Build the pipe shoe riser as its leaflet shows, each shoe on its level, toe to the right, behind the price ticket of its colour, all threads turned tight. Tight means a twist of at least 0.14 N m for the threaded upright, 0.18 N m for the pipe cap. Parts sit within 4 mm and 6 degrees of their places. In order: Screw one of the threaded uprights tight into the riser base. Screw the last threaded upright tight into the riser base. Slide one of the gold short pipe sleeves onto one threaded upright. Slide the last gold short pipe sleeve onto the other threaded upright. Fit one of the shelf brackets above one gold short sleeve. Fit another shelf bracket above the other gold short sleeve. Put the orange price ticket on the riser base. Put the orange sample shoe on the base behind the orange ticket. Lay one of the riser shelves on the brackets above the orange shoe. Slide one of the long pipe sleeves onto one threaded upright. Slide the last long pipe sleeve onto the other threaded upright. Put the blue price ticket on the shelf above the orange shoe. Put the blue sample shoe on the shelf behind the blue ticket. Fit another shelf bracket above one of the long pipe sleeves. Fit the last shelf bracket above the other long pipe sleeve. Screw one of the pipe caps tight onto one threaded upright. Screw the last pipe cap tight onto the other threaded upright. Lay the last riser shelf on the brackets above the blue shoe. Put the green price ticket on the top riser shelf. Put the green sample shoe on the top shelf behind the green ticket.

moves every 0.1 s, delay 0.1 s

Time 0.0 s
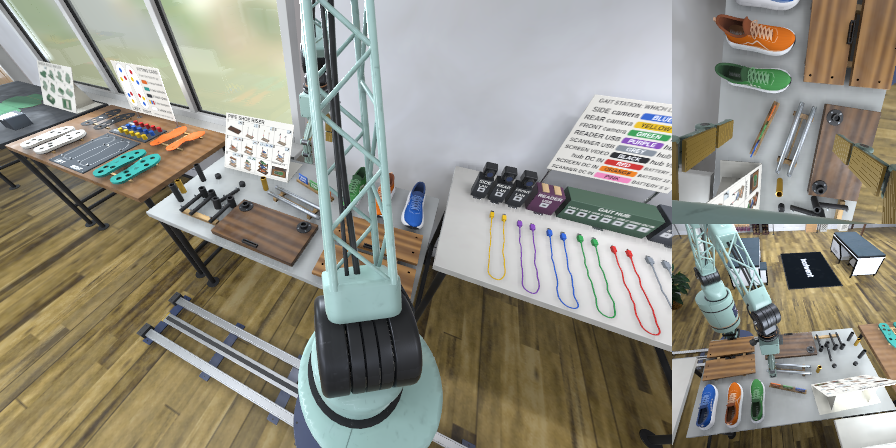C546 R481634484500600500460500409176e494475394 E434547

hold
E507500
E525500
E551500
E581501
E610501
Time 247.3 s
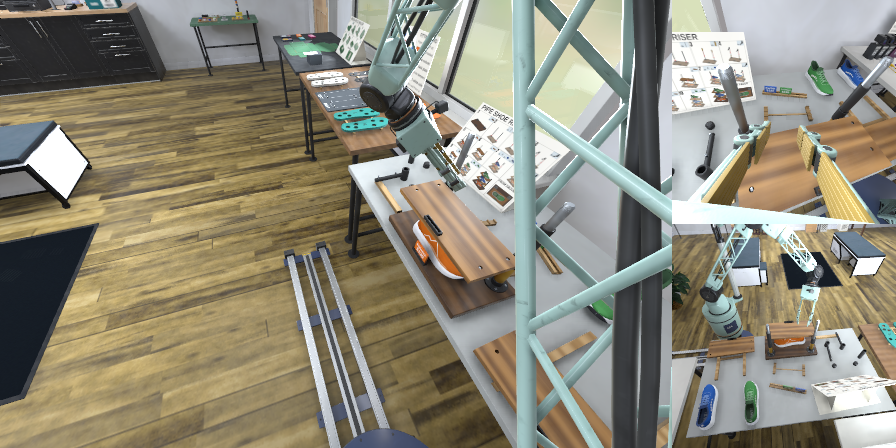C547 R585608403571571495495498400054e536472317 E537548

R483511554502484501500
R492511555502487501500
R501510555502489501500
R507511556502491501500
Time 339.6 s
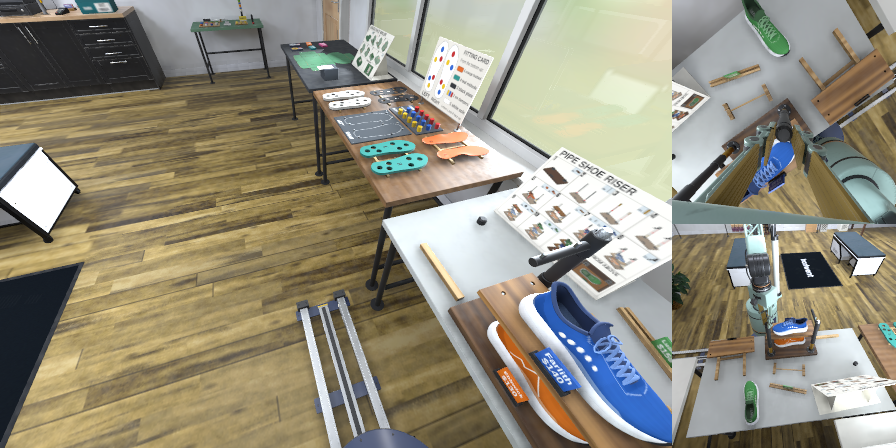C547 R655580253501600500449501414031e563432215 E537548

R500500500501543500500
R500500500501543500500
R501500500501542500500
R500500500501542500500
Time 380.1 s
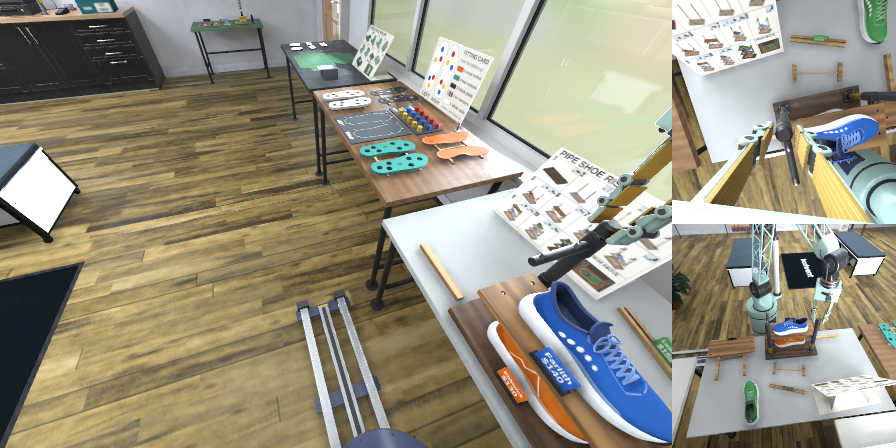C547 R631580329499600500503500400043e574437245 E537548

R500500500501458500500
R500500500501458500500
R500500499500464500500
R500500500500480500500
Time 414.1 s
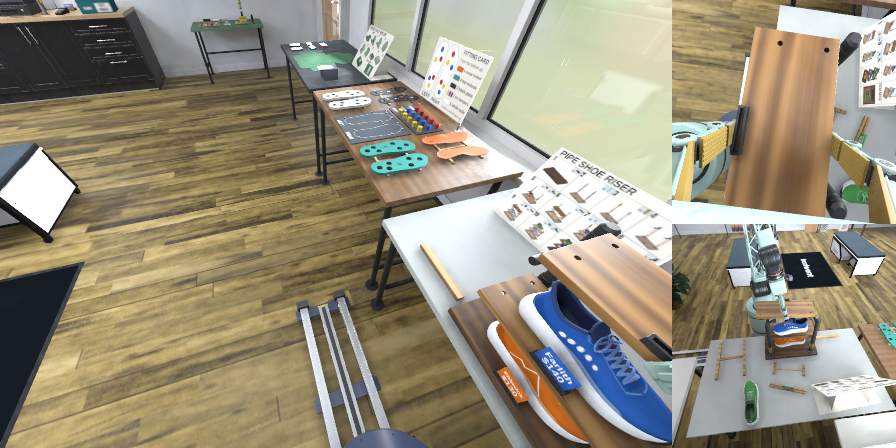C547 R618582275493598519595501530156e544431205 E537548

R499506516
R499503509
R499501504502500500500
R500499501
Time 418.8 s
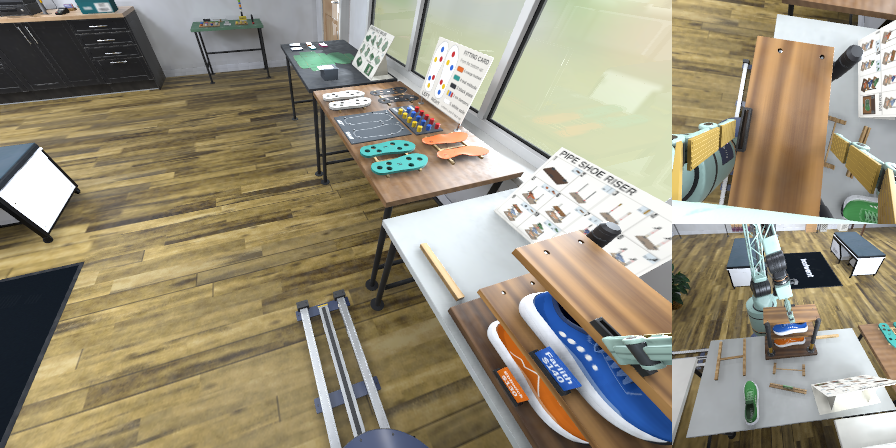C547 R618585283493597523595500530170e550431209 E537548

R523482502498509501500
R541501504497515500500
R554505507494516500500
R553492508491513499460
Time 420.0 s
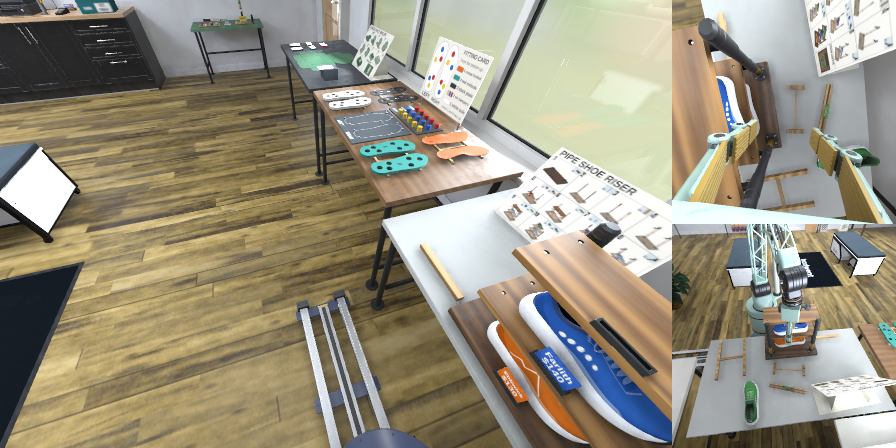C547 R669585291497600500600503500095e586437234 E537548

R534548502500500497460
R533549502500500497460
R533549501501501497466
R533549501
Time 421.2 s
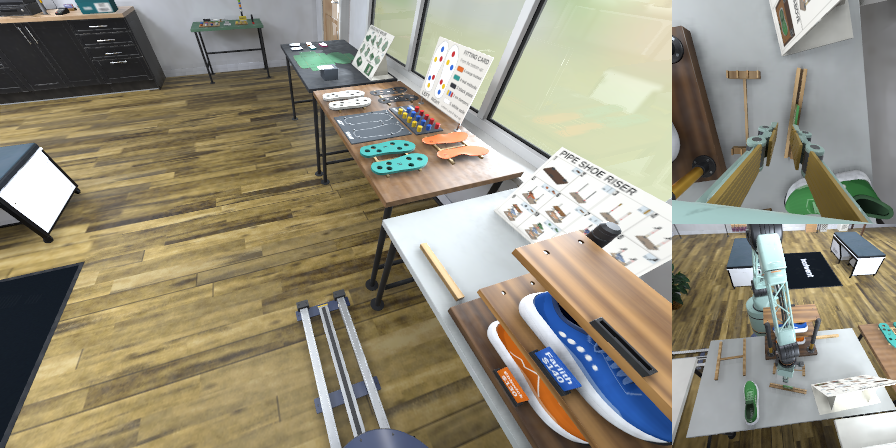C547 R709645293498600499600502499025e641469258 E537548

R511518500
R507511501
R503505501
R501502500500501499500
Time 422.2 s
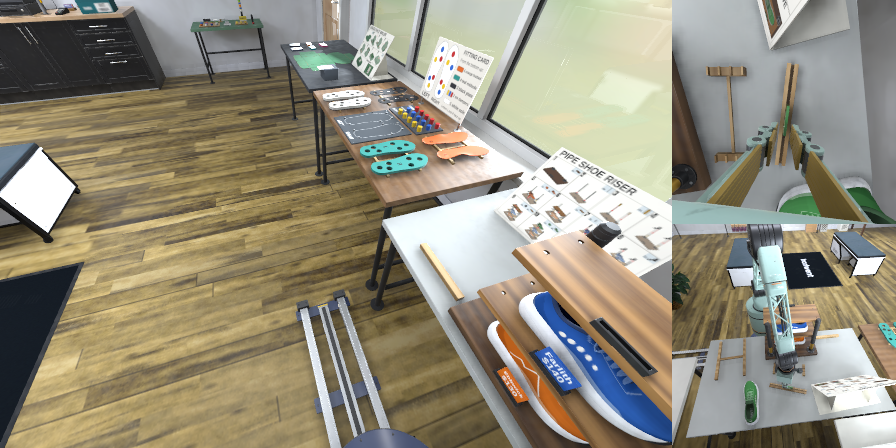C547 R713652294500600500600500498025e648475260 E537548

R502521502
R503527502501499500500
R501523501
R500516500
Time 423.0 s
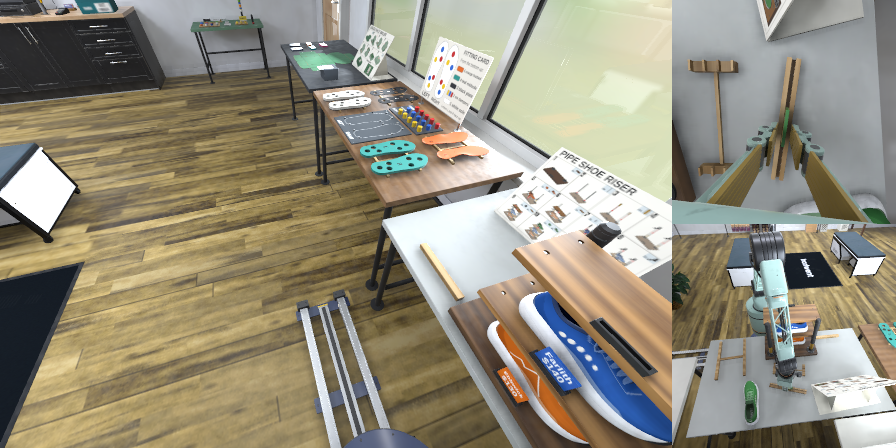C547 R714664294499600500600501500025e655482263 E537548

R500500500500500499474
hold
hold
hold
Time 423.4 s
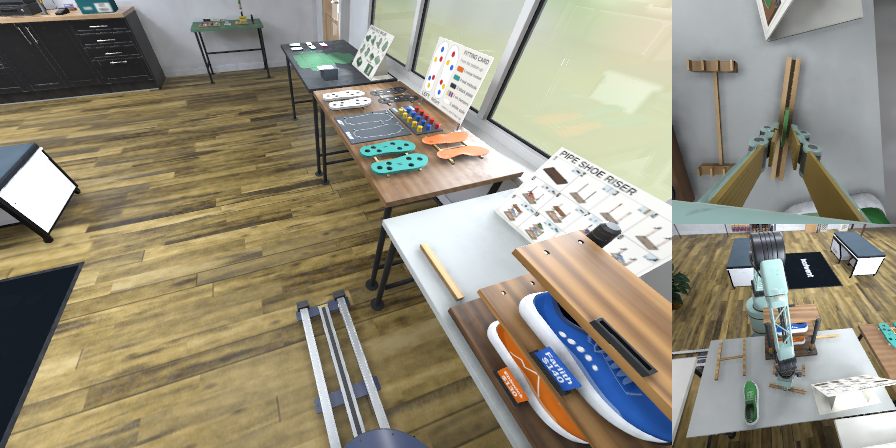C547 R714664294500600500600500500014e654482263 E537548

hold
hold
hold
hold
R500489500
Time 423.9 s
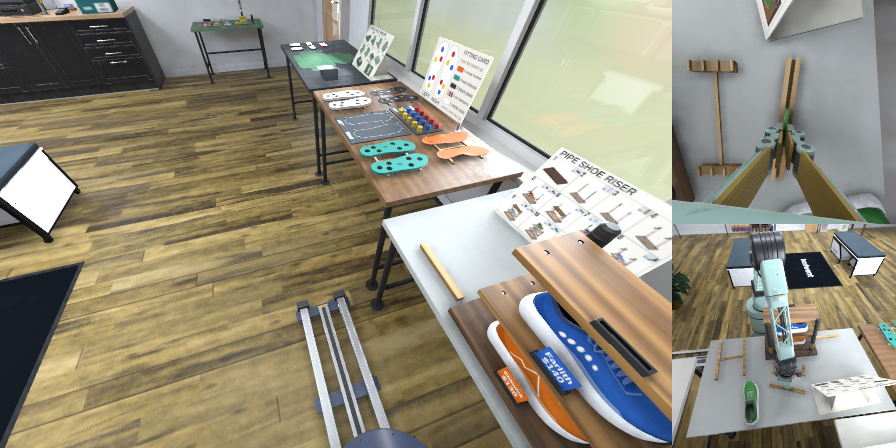C547 R714664294500600500600500500004e654482263 E537548

R500477500
R497467500500499501500
R493464499
R482460497499498501500
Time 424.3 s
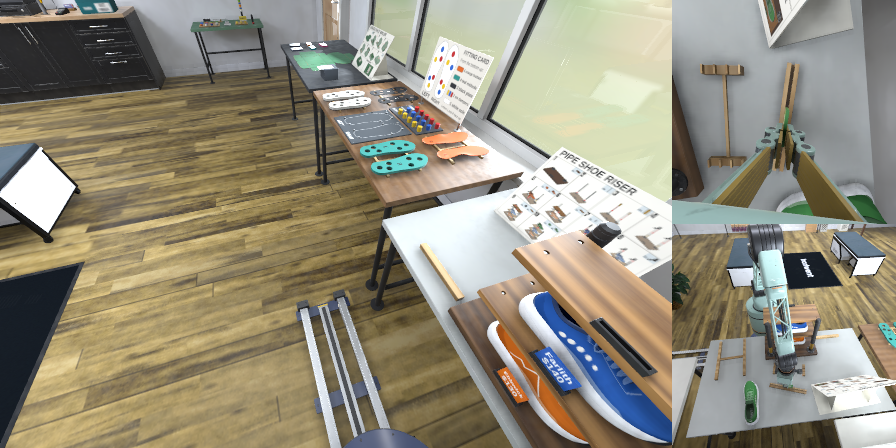C547 R713654294500600501600500501004e650477261 E537548

R472458496499497500500
R466458496499497500500
R464459495499497501500
R464459495499496503500
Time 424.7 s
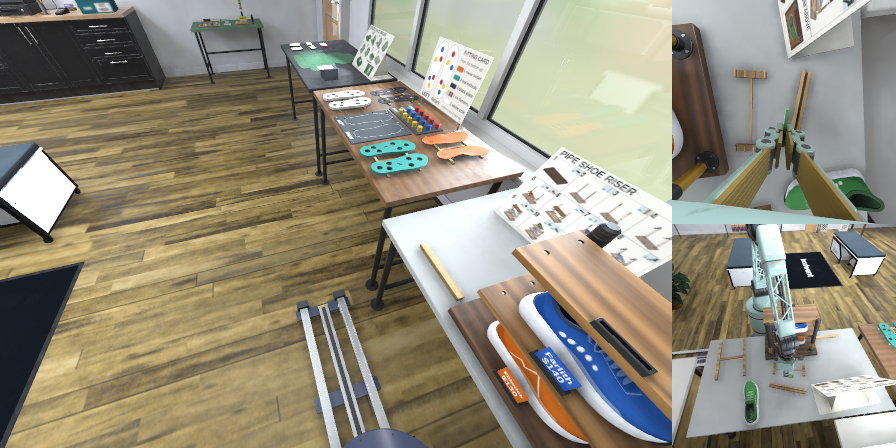C547 R702637292502600501600498504004e635464256 E537548

R464458495500496503500
R464458495500497503500
R464458494499497502500
R465458495499496502500
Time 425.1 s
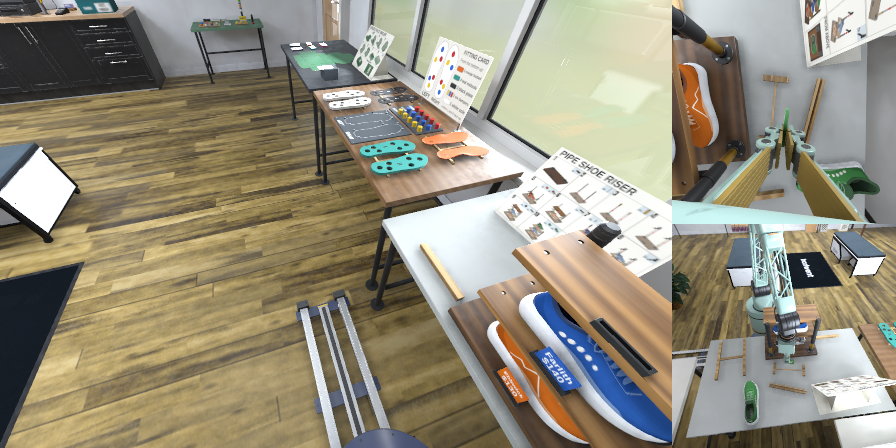C547 R687619290502600501600498509004e617451249 E537548

R464458495499496502500
R464459495499497503500
R464458495499497503500
R465458495499496503500
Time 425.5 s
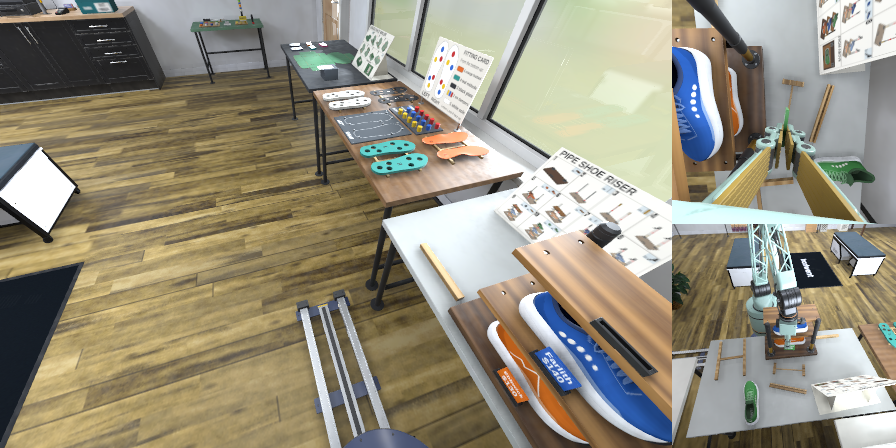C547 R672601288502600501599498514004e597441240 E537548

R465458495500496502500
R466458495500496502500
R466457496499496502500
R468456496499496503500
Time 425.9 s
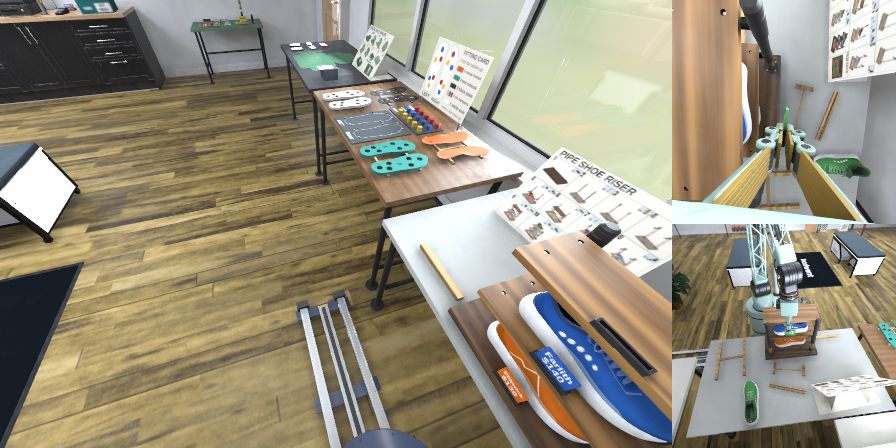C547 R657583286502600501598497520004e577435229 E537548

R469457495499495503500
R470466495500494503500
R468478494499494502500
R461492492499496502500
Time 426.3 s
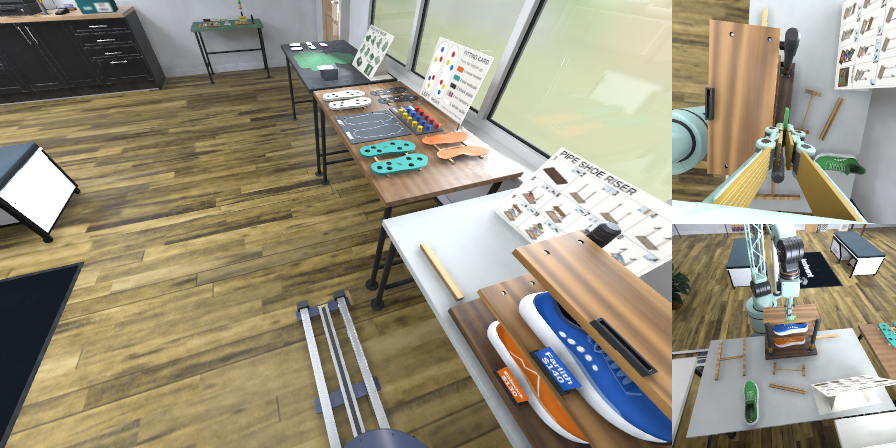C547 R644567283502600501596498528004e560432218 E537548

R452502490
R448508489
R447509489
R449508489
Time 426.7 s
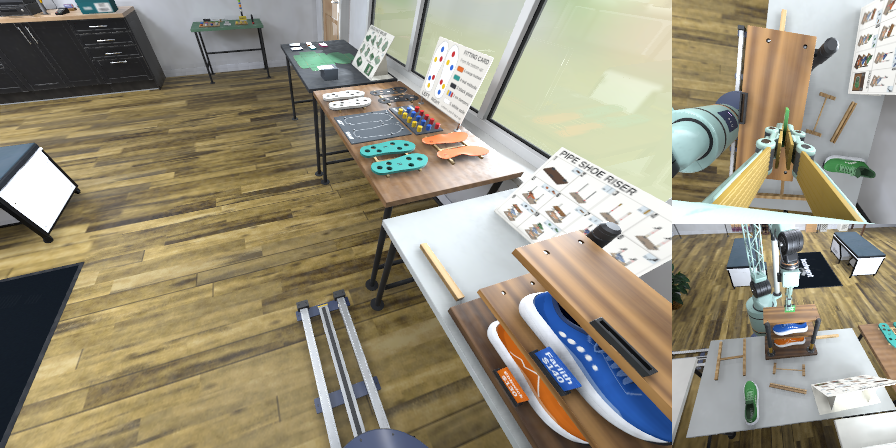C547 R624568279503600500595497530004e547431207 E537548

R453507490
R462506492
R472504495
R482503497
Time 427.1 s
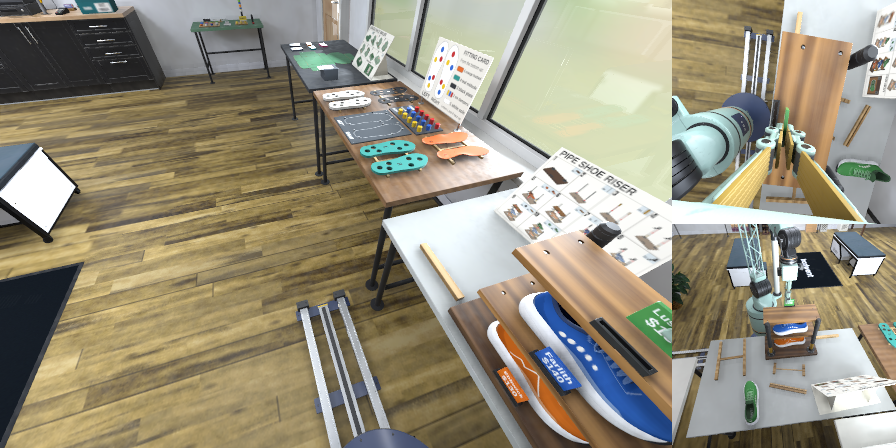C547 R606571275503600500595497530004e538432195 E537548

R489502498
hold
hold
hold
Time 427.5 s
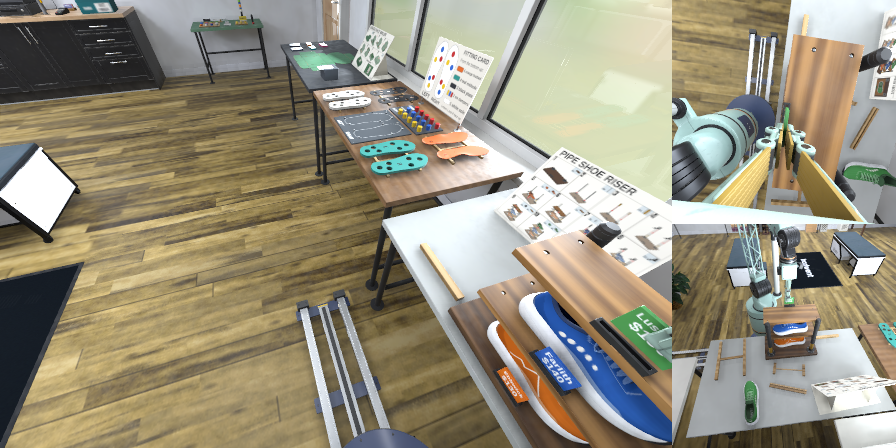C547 R602572274500600500595500530004e536432192 E537548

hold
hold
hold
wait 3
R499501500502500501500
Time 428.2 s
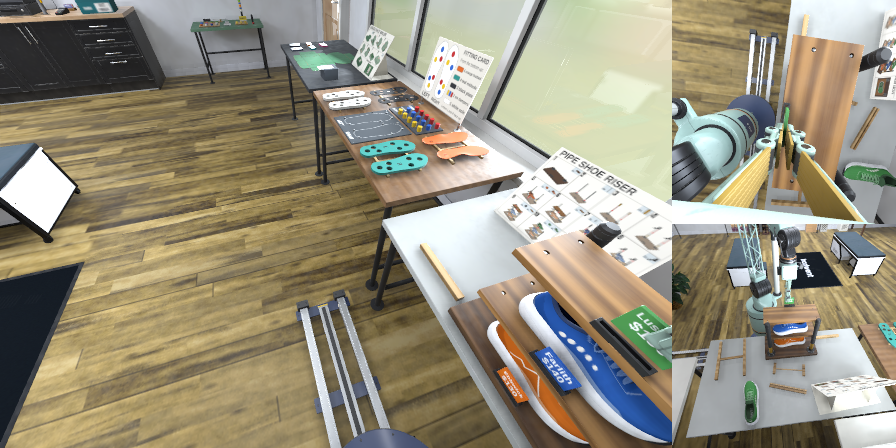C547 R602572274500600500595500530004e536432193 E537548

R499503500504500501500
R500504500506500502500
R500505500507500502500
R500505500505500501500
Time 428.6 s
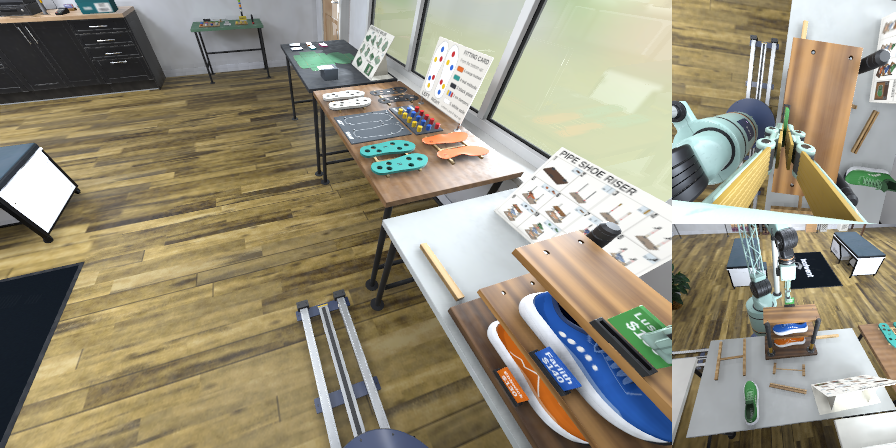C547 R602573274498600505595500530004e534433192 E537548

R500504500
R500503500
R500503500
R500503499
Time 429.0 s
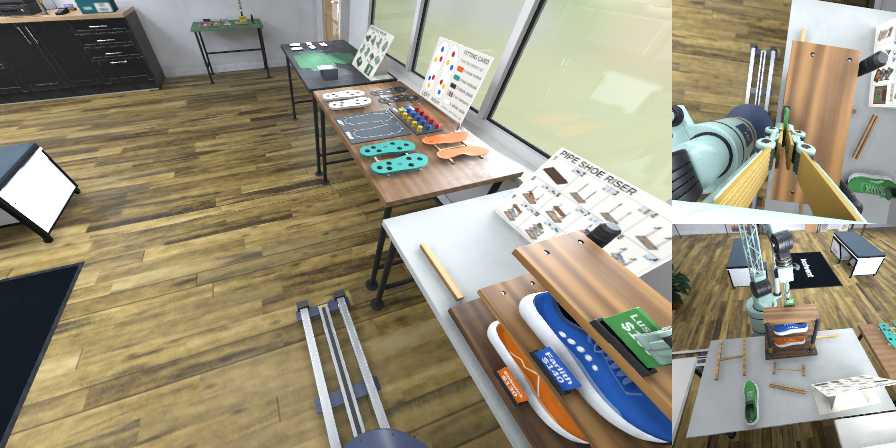C547 R602575274497600509595500530004e533433192 E537548

R500502498
R500502498498500500500
R500502500495500499500
R500503502493500498500
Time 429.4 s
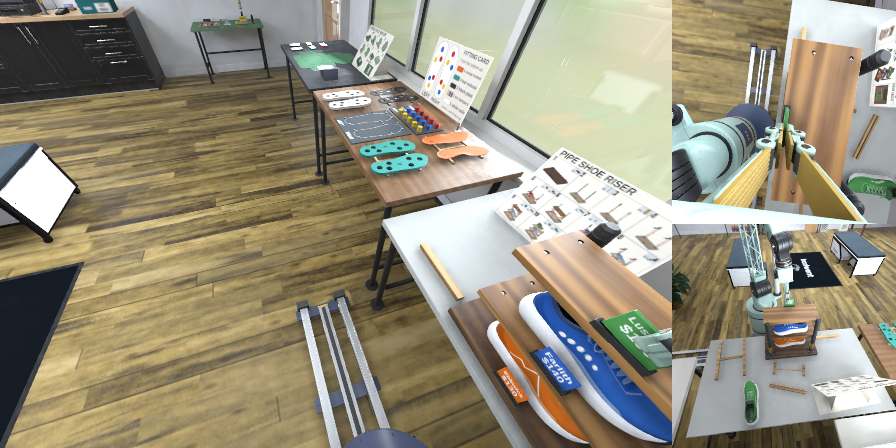C547 R602576274497600509595500530004e533433192 E537548

R499503503493500498500
R499503503496500499500
R499503502
R500503501
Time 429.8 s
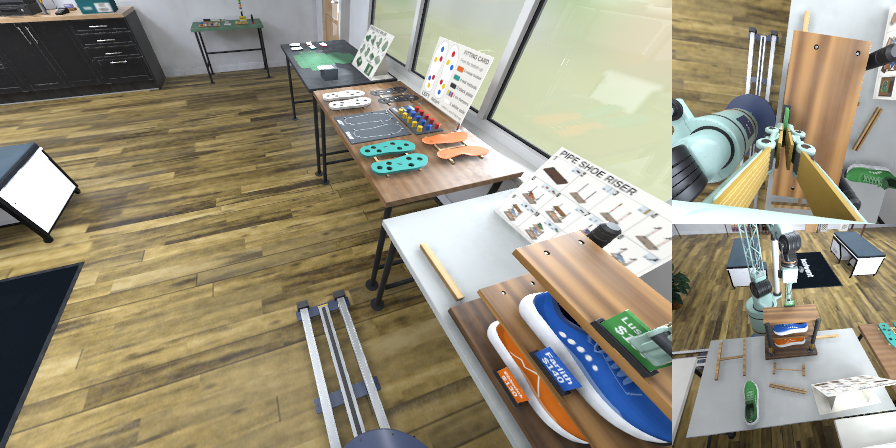C547 R601577275501600499595500530004e539432195 E537548

R500504500
hold
hold
R500500500
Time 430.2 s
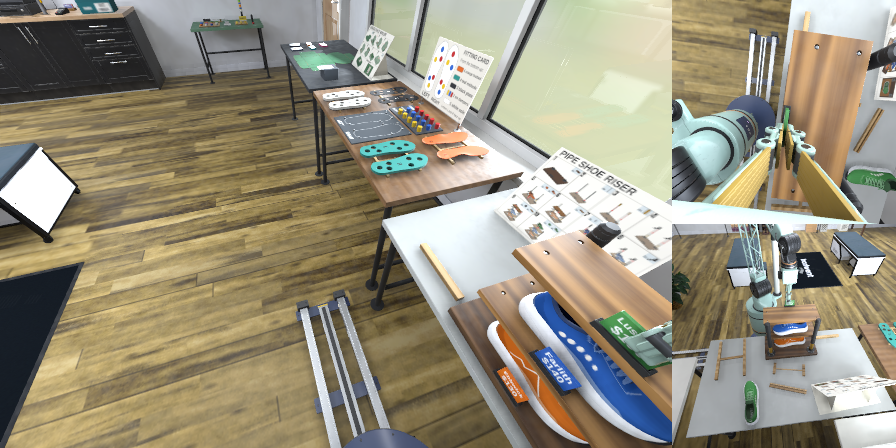C547 R601578275500600500595500530004e539432196 E537548

hold
hold
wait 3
R500500500500500500516
hold
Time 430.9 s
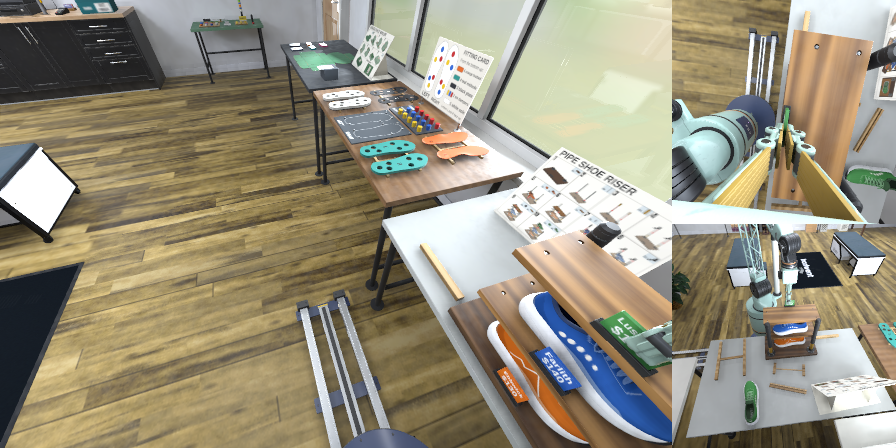C547 R601578275500600500595500530004e539432196 E537548

hold
hold
hold
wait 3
R500488500
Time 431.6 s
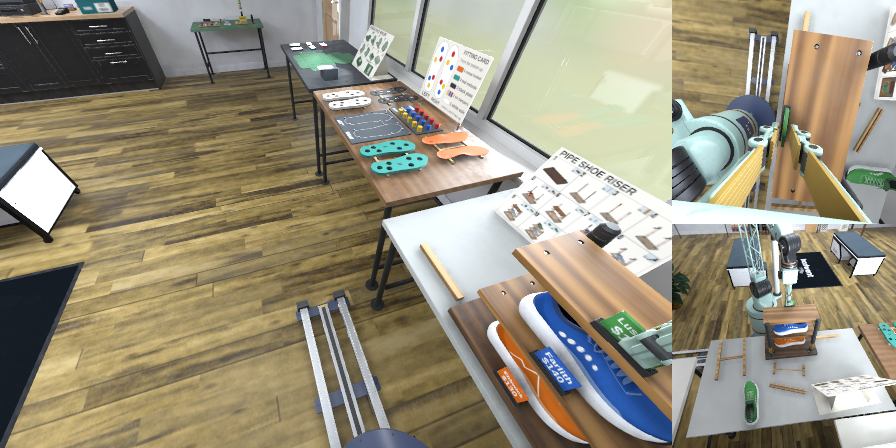C547 R601578275500600500595500530022e539432196 E537548

R500475500
R502464499500499500500
R509464497500497500500
R523478491499492501500
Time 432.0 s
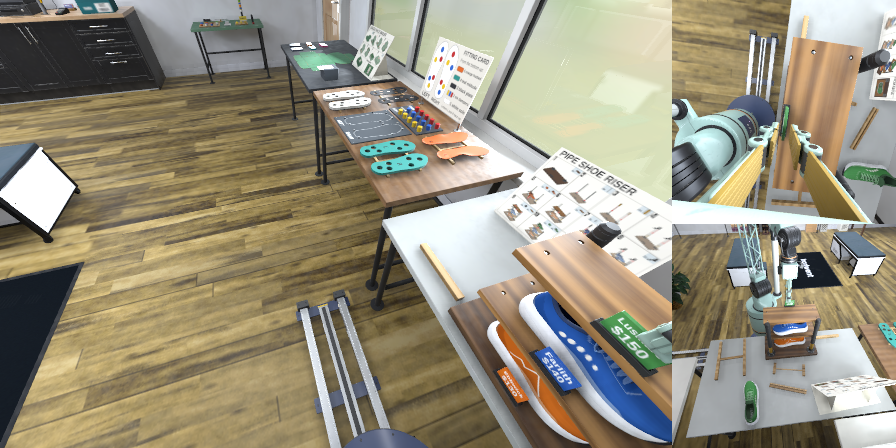C547 R602569275501600500595499530022e535432192 E537548

R536496486499487501500
R545507484499484500500
R547509480499483499500
R549510480498482498540
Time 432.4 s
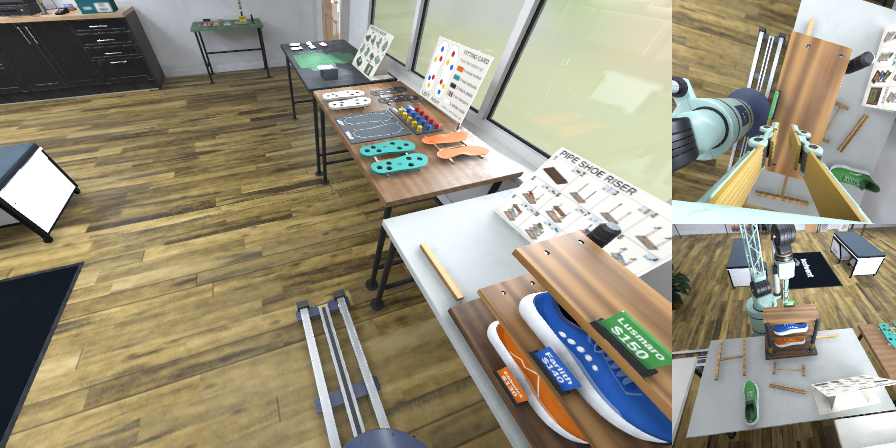C547 R615564270498600501589501546022e536432197 E537548

R552511479498482497540
R552511479498481497540
R552513478498480497540
R551514480498480496540
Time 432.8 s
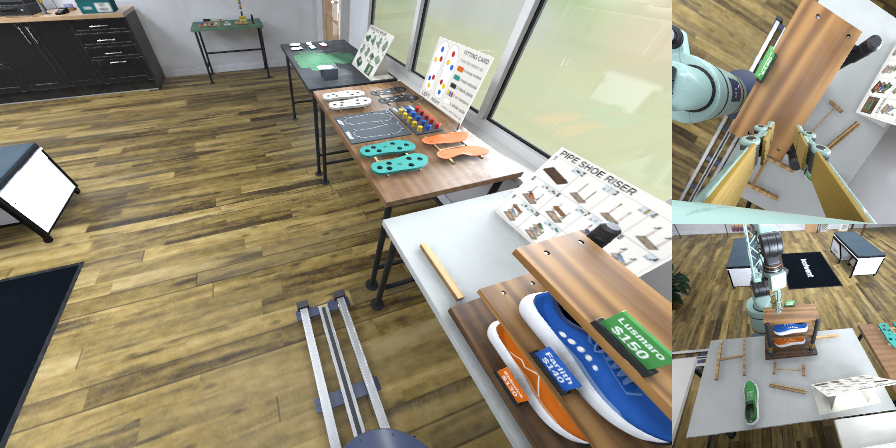C547 R636568262497600502574501568046e547431208 E537548

R548515480498480496540
R545517482498480496540
R541520484498481497527
R539524486498481497500
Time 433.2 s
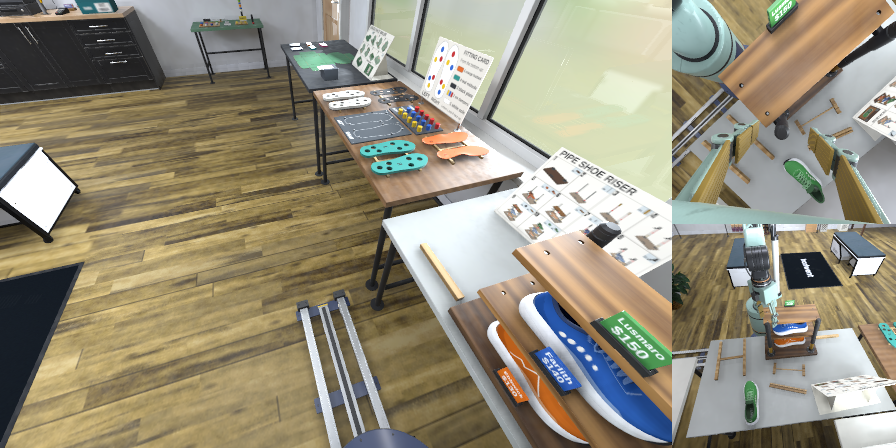C547 R656574254498600502551500586104e562432214 E537548

R542530488498482497500
R545534491499483497500
R546535493499485497500
R547535494499487497500
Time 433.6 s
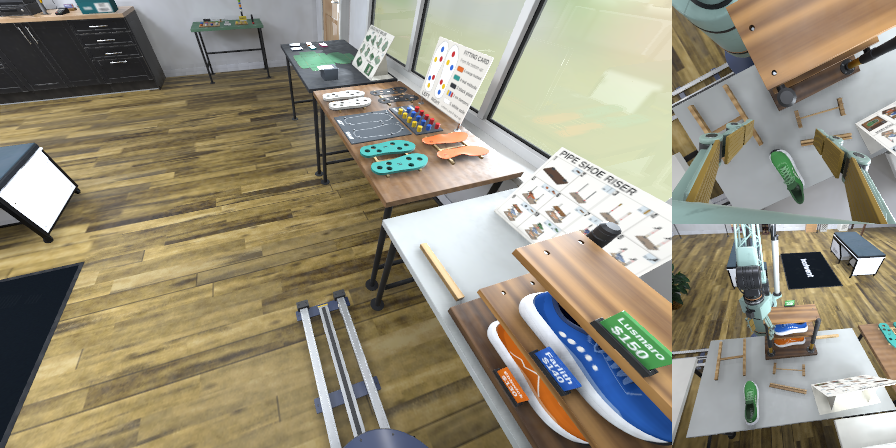C547 R673586249498600501526500596116e582435219 E537548

R547535495499488498500
R547535495499488497500
R546535496500489497500
R547535497500489497500
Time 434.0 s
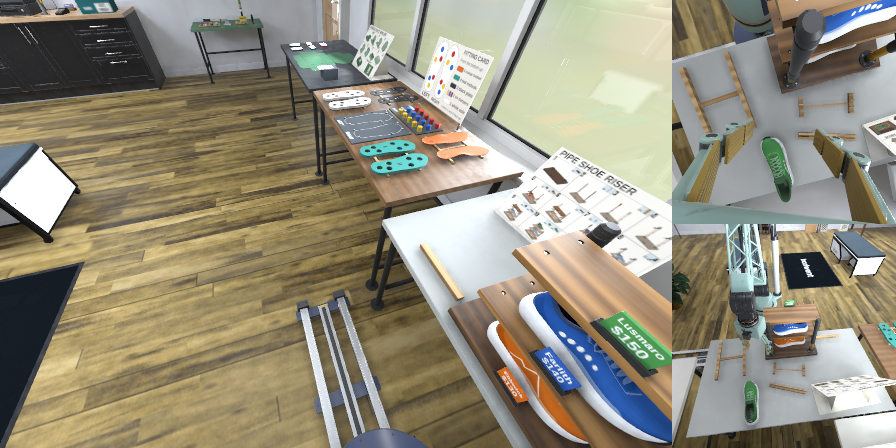C547 R692601247497600500508500600116e606442224 E537548

R548536496500490497500
R547535497500490497500
R547535497500490497500
R547536497500490497500
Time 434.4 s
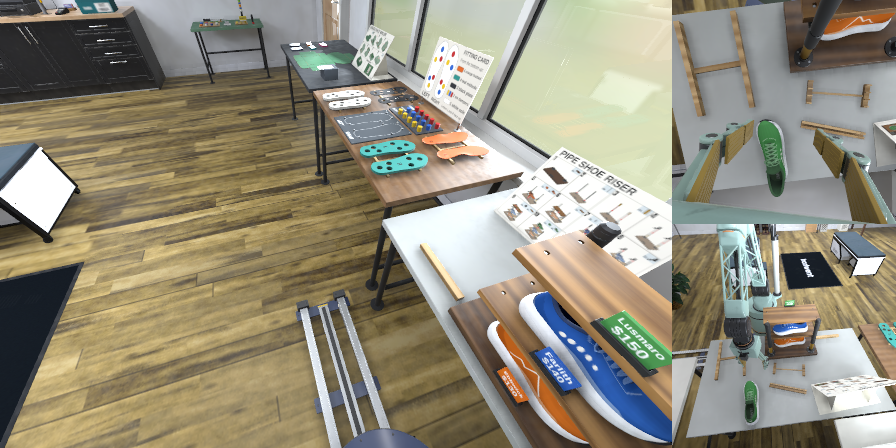C547 R712615246497600501493499600116e628452226 E537548

R547536496500490497500
R546535497500490497500
R545534498500490497500
R539529498500491497500
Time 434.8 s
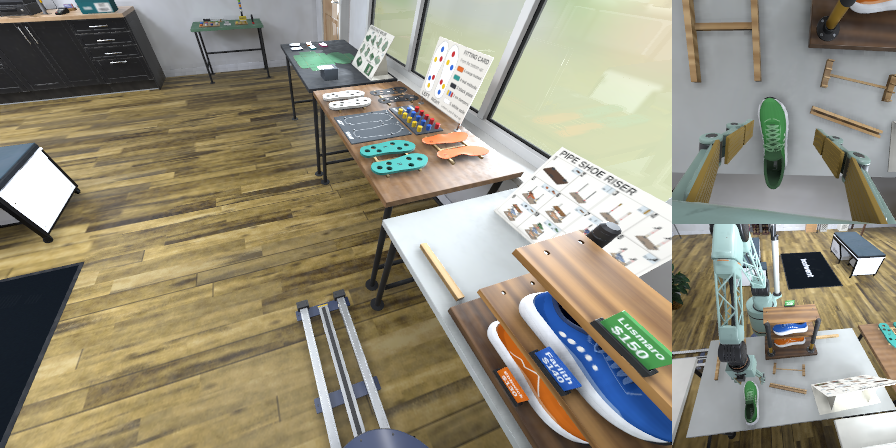C547 R731630245497600500478499598116e648466228 E537548

R531523497500493497500
R522517498500495497500
R514511499500497497500
R508506500
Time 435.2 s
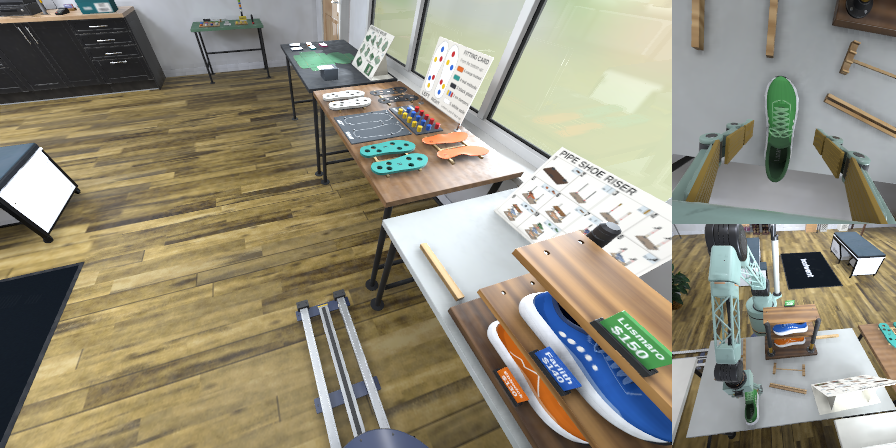C547 R745639244497600500468499595116e660476228 E537548

hold
hold
hold
hold
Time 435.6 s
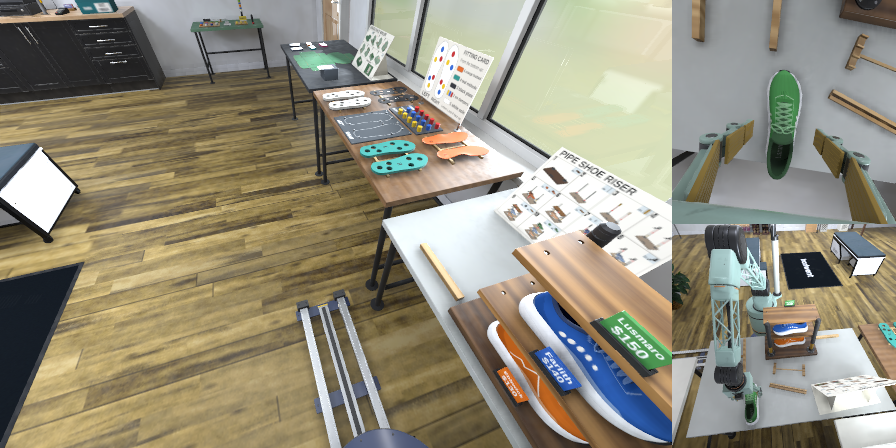C547 R747641244499600500467499594116e661477229 E537548

hold
hold
hold
R500509499500499500500
R500519498500498499500
